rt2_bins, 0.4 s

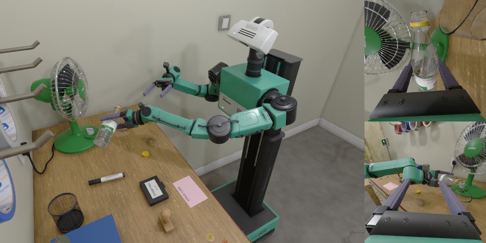R 413 -248 193, 78 62 -7, 61 -79 -13, 80. L 646 -249 105, 80 -54 -26, -37 -10 -92, 57. Camera 759 661 701, -40 -72 -57, -88 48 0

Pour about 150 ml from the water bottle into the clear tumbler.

0 128 128 128 128 128 128 0 129 129 125 148 110 127 90
